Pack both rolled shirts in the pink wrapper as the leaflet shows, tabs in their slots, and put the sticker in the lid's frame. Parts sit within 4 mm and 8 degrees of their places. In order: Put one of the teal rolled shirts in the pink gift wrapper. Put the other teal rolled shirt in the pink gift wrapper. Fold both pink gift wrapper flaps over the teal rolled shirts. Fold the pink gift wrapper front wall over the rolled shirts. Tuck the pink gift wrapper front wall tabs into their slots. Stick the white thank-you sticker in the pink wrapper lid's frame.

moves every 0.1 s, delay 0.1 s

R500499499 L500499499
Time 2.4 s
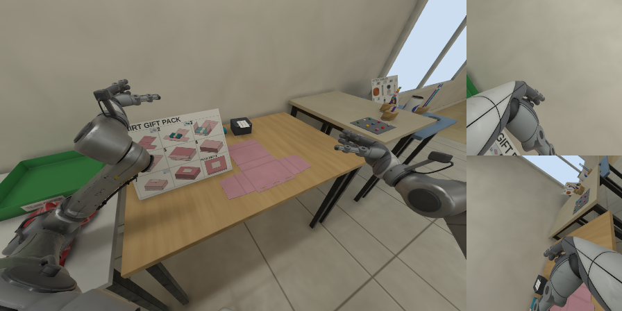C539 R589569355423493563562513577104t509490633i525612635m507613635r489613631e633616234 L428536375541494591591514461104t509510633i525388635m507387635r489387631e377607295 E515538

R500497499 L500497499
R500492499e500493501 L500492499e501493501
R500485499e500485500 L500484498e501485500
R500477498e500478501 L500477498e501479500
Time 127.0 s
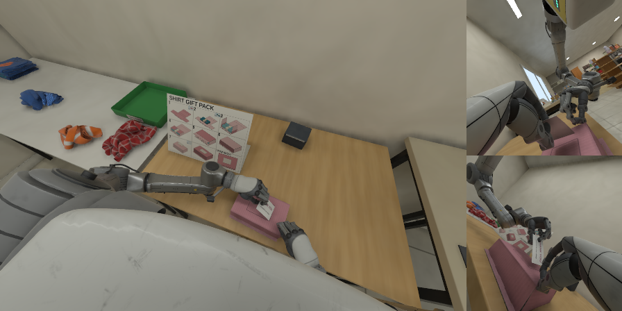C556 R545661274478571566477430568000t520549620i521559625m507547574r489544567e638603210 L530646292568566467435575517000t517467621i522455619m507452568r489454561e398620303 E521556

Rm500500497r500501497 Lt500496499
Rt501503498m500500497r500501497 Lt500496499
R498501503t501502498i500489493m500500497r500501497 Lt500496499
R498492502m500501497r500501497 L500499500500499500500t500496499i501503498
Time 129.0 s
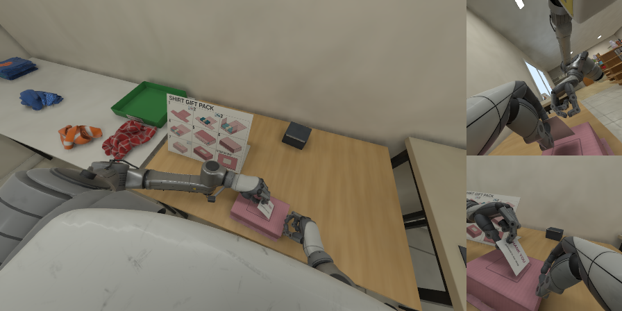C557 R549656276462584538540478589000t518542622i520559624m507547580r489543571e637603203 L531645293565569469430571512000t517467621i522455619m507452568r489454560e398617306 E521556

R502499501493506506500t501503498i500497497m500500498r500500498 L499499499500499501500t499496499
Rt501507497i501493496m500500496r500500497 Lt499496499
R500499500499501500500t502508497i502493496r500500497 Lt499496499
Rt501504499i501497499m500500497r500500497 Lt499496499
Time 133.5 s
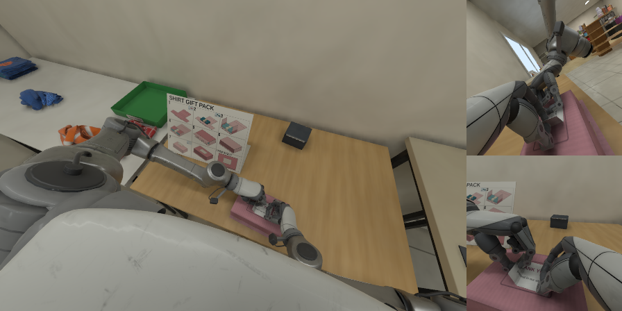C557 R535664290455582534550492586000t519546619i521557622m507549568r489547561e625619216 L527660295541590483412544520000t517468622i522454619m507452568r489454560e407598332 E521556

Lt500501500i500499501
Rt500503499 Lt500502500i500499501
Ri500497498 Lt499504500i499497501
Lt498508500i498490502m500501503r500501503
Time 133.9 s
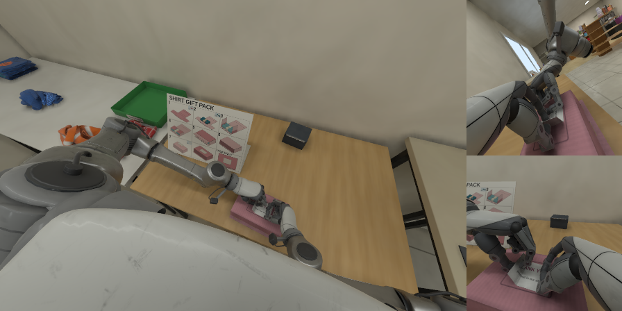C557 R535664290455582534550492586000t519546619i522558622m507549568r489547561e625619216 L527660295541590483412544520001t516470622i521453620m507452568r489454560e407598332 E521556

Lt498509500i497485503m500501507r500501506
Lt499508500i498483503m500501505r500501506
Rt500502500i500497498 Lt499506500i498488502r500501506
Li499493501m499501504r500501505
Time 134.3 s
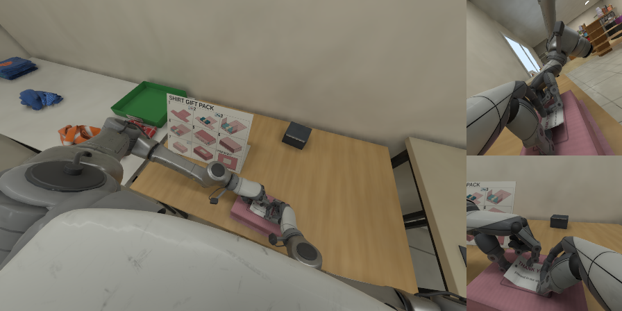C557 R535664290455582534550492586000t519546619i521558621m507549568r489547561e625619216 L527660295541590483412544520019t515478622i519434623m507453574r489455567e407598332 E521556

Rr500500499 Lt500502500m499500506r500501504
Ri500498499
Lr500501501
Lt500500499
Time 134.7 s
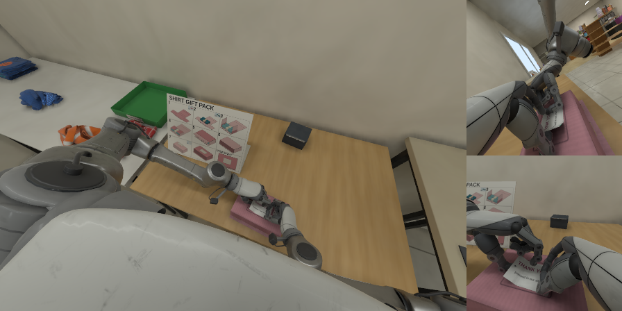C557 R535664290455582534550492586000t519546619i521558621m507549568r489547560e625619216 L527660295541590483412544520021t515479622i518431624m506453579r489456571e407598332 E521556

Ri500498498 Lt500499499m500500501
Rt500501499
Lt500499500
Rt500501500 Lt500499500
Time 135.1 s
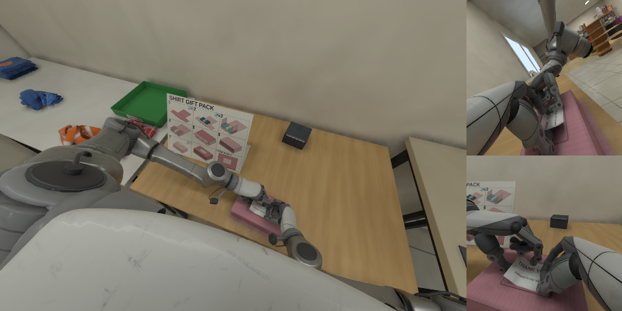C557 R535664290455582534550492586000t519546618i521558620m507549568r489547560e625619216 L527660295541590483412544520020t515478622i518431624m507453580r489457571e407598332 E521556

Lt500499500
Lt500499500
Lt500499500
hold
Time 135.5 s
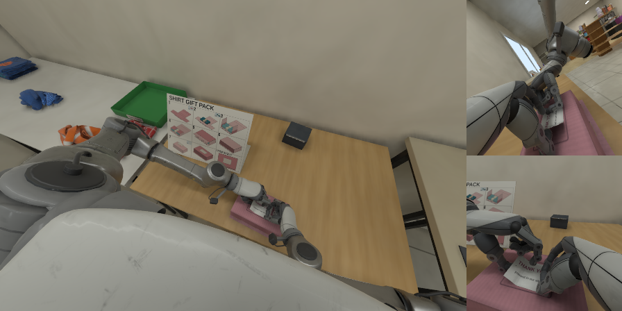C557 R535664290455582534550492586000t519546618i521558620m507549568r489547560e625619216 L527660295541590483412544520019t515477622i518431624m507453580r489457571e407598332 E521556

Rt500501500 Lt500499500
hold
hold
hold
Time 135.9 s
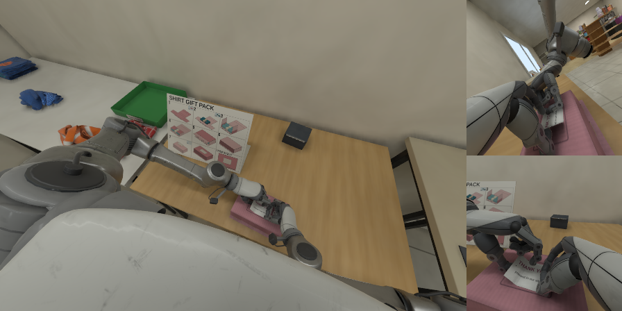C557 R535664290455582534550492586000t519546618i521558620m507549568r489547560e625619216 L527660295541590483412544520018t515476622i518431624m507453580r489457571e407598332 E521556

hold
hold
hold
hold
Rt500500501
Lt500500501
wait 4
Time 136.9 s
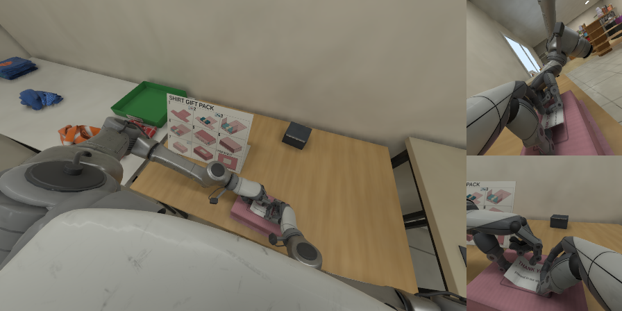C557 R535664290455582534550492586000t519546618i521558620m507549568r489547560e625619216 L527660295541590483412544520018t515477623i518431624m507453580r489457571e407597332 E521556

hold
hold
Lt500499500
Lt500499499
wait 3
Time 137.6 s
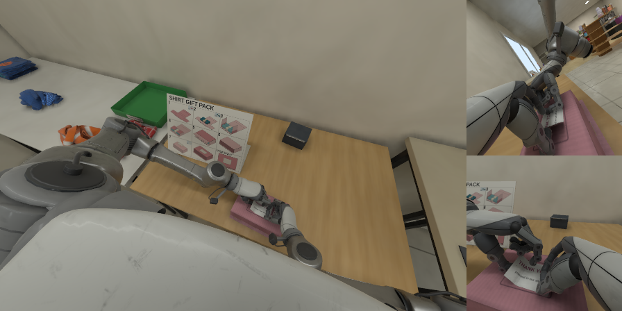C557 R535664290455582534550492586000t519546618i521558620m507549568r489547560e625619216 L527660295541590483412544520017t515476622i518431624m507453580r489457571e407598332 E521556

Lt500501500
hold
hold
Lt500501500
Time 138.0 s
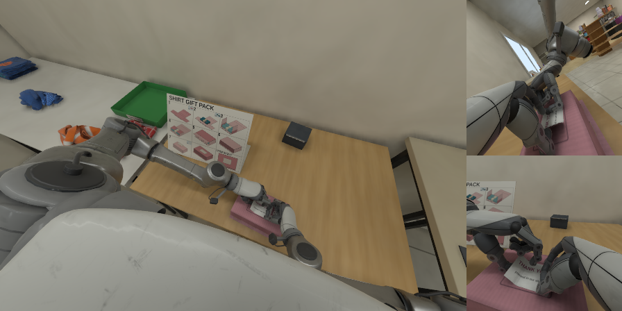C557 R535664290455582534550492586000t519546618i521558620m507549568r489547560e625619216 L527660295541590483412544520018t515476622i518431624m507453580r489457571e407598332 E521556

hold
Rt500499500
hold
L499499500
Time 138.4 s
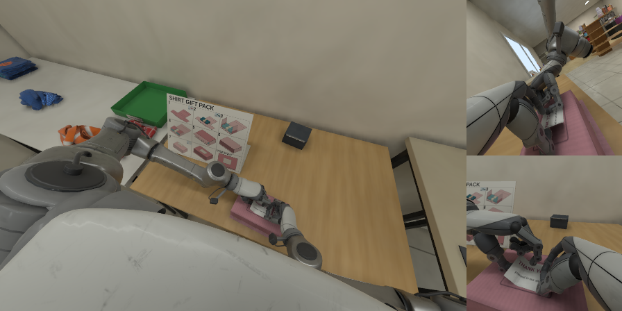C557 R535664290455582534550492586000t519545618i521558620m507549568r489547560e625619216 L527660295541590483412544520018t515477622i518431624m507453580r489457571e407598332 E521556

L497499501
L494498502
L493498502t500499500
L493499502t500498500
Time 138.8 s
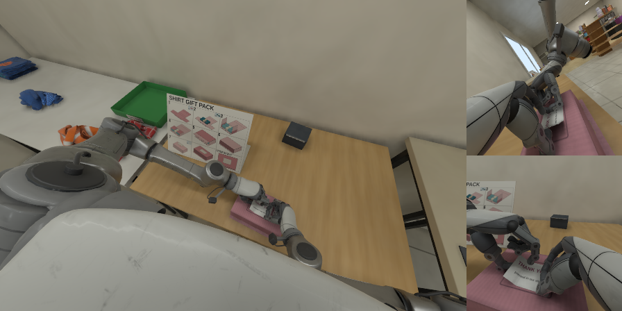C557 R535664290455582534550492586000t519545618i521558620m507549568r489547560e625619216 L525659295541590483412544520018t515477622i518431624m507453580r489457571e406597331 E521556

Rt500500501 L492499503t500497500
L491498504
L490498505t501497500
L490498504
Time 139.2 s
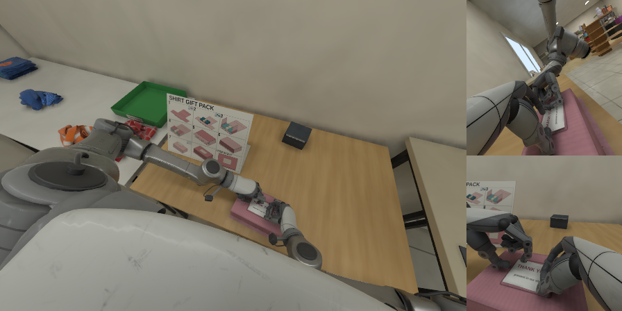C557 R535664290455582534550492586000t519545618i521558620m507549568r489547560e625619216 L521659298541590483412544520015t516474622i518431624m507453580r489457571e401596329 E521556

L493499502t501497500
L497499500t501497500
Lt501497500
Lt501497500
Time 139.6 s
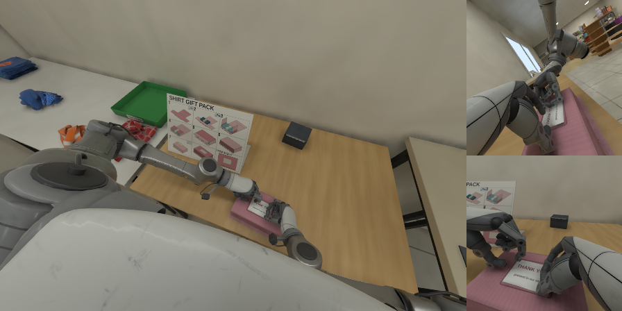C557 R535664290455582534550492586000t519546618i521558620m507549568r489547560e625619216 L520659298541590483412544520012t516470622i518431624m507453580r489457571e399596328 E521556

Lt501497500
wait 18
Rt500499500
hold
hold
Rt500499501
hold
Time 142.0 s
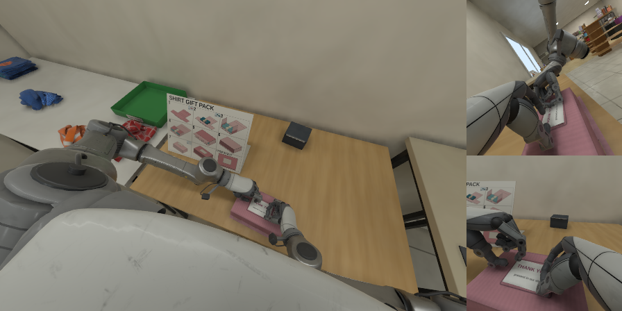C557 R535664290455582534550492586000t519545618i521558620m507549568r489547560e625619216 L520659298541590483412544520009t517467622i518431624m507453580r489457571e399596328 E521556

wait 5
Rt500500501
hold
hold
L494489502
R500501499 L487478505
R496495501 L475473509
R491490503e494505510 L465474511
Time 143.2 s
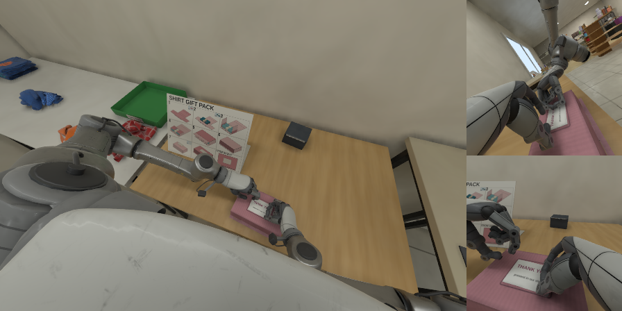C557 R535663290455582534550492586000t519545619i521558620m507549568r489547560e624619216 L514652300541590483412544520009t517467622i518431624m507453580r489457571e393589328 E521556

R484491506t499498501i500500501m500501499r500501499e489510515 L458474513
R481498508t499494502i499504503m500500499r500501500e485512515 L457476512
R486505506m500499502r500499502 L462481510
R494509502t500501500i500498500m500499504r500498504 L472486508
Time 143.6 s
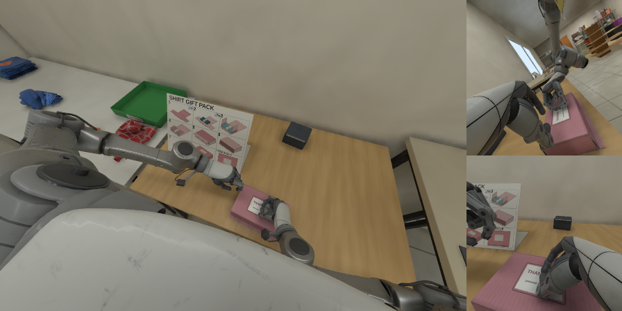C557 R529662293455582534550492586000t518540620i520561623m507549567r489547560e620624221 L498642306541590483412544520009t517467622i518431624m507453580r489457571e377578317 E521556

R500508499t501508498i501492496m500499503r500499502 L485491504
R501503499i501491496m499500500 L495497501
R498496502t501505500i501494498m500500498r500501498 L500500500
R492490505m500501498
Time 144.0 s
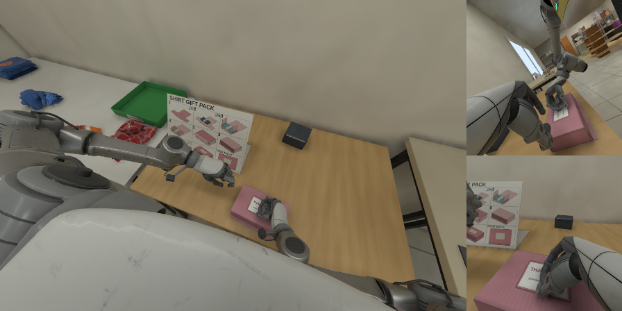C557 R528663294455582534550492586000t519544619i521556621m507548569r489546562e618624222 L493640307541590483412544520009t517467622i518431624m507453580r489457571e373575315 E521556

R485492507t500502500i500498499m500501498r500501498e487509514
R483498507t500497501i499503501e484510515
R487505505m500499502r500499502e488507509
R494509502m500499504r500498503e494504503
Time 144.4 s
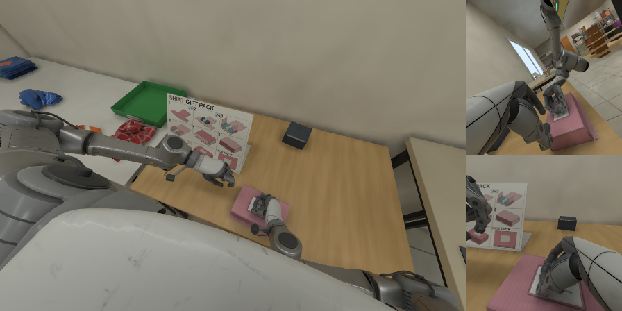C557 R522662297455582534550492586000t518543621i521558622m507549568r489547560e613628226 L493640307541590482412544520009t517467622i518431624m507453580r489457571e373575314 E521556

R499507499t500503500i500496499m500499504r500498504
Rt501507498i501492496m500500501r500500501
Rm500500498r500501499
R502503500i501494497m500501497r500501498
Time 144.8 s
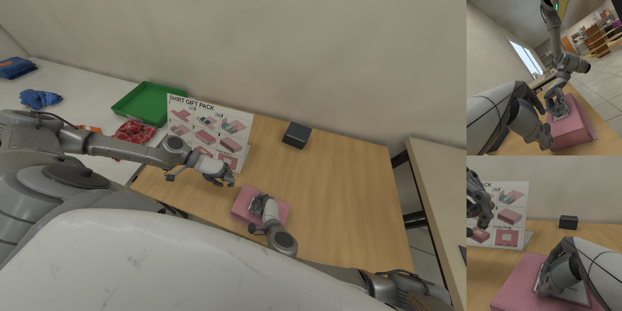C557 R521663297455582534550492586000t519545619i521556622m507548570r489546563e613628226 L494640307541590483412544520009t517467622i518431624m507453580r489457571e373575315 E521556

Rr500501498
hold
Rt501504499i501495497m500500499r500500499
Rr500500499
Ri500496497 L502499499
Rt501503499
hold
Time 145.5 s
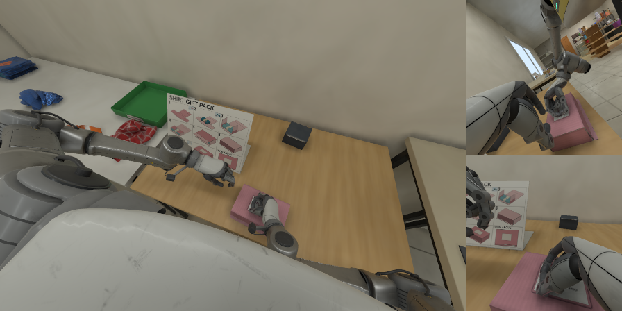C557 R521664297455582534550492586000t519545619i521556621m507549568r489547560e613628226 L494640307541590483412544520009t517467622i518431624m507453580r489457571e374575315 E521556

Ri501496498
Ri501497498
Rt500503500
Rt500502500
hold
Ri500497498
hold
hold
hold
Ri500498499
Rt500501500
hold
Ri500498498
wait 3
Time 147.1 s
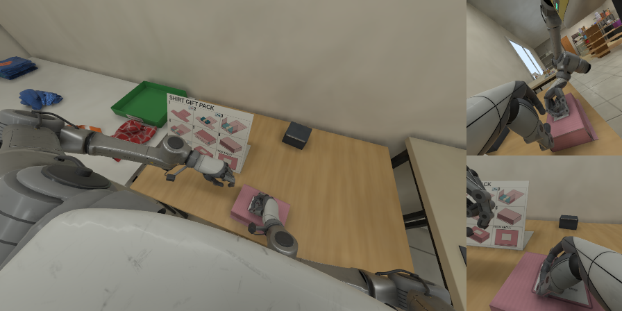C557 R521664297455582534550492586000t519544618i522557621m507549568r489547560e613628226 L494640307541590483412544520009t517467622i518431624m507453580r489457571e374575315 E521556

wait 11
Ri500498499
hold
hold
hold
hold
Rt500501500
Rt500501500
Rt500501500
Rt500500501
Rt500500501
Rt500500501
Rt500501500
Rt500501500
Rt500500499
R502495499t499497500i500502500m500500501r500500501
R503484498t497485503i498513503m500499506r500498505
R512475497t495474504i497526504r500499506e511491501
R525473495t496475503i497526503m500498509r500497508e524481497
R539476494t497485501i497516500m500500508r500498507e536471489
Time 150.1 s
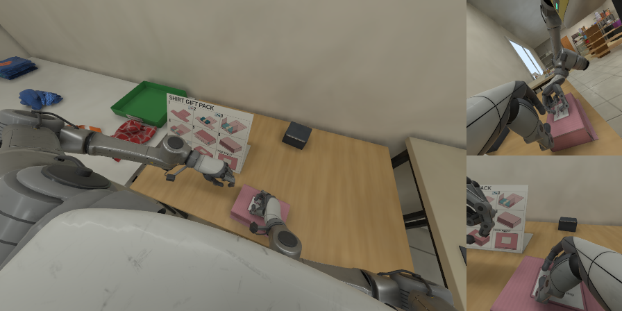C557 R525657296455582534550492586020t516525622i519576624m507547573r489545566e618625225 L494640307541590482412544520009t517467622i518431624m507453580r489457571e374575315 E521556

R548480493t499495500i498504499e543462481 L501500499
R553483492t500501500e546454476
R555487491i499498500e545447472
R556490491t500502500i500498500e541443469
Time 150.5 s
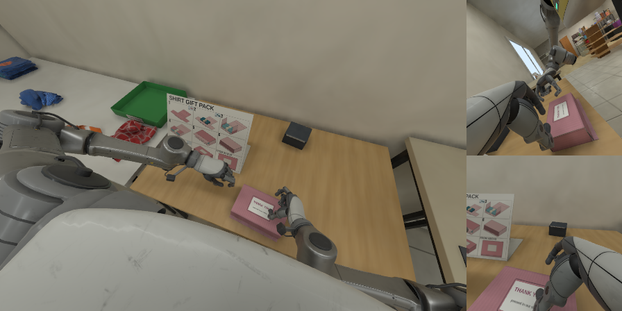C557 R544649293455582534550492586033t514517622i517585623m507547581r489543571e635607216 L494640307541590482412544520009t517467622i518431624m507453580r489457571e373575315 E521556

R556493490e535439467
R550495491t500501500i500499500e526444470
R542496492i500499500e518453475
R528497495t500501500e510470484
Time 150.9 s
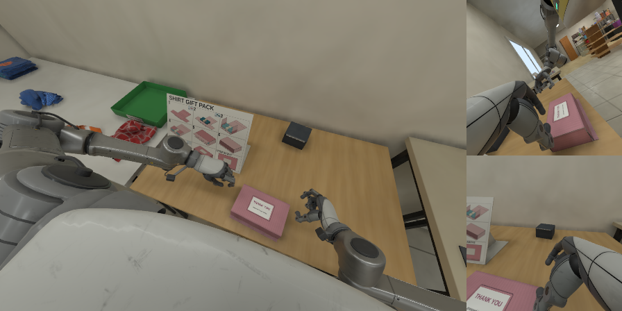C557 R566647290455582534550491586030t514519622i517583624m507547581r489543571e647584203 L494640307541590483412544520009t517467622i518431624m507453580r489457571e373575315 E521556

R513499497i500499500e504487493
hold
Rt500501500i500499500
hold
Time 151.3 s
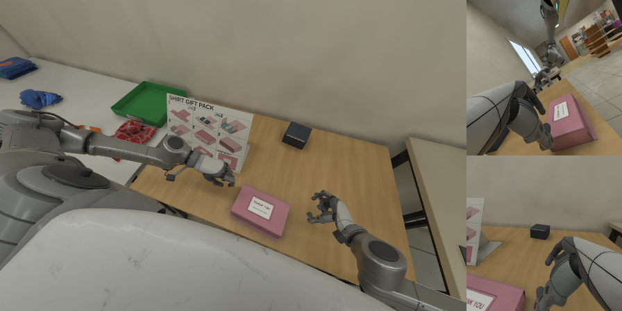C557 R571646289455582534550492586029t515519622i517582624m507547581r489543571e648580201 L494640307541590483412544520009t517467622i518431624m507453580r489457571e373575315 E521556

hold
hold
hold
hold
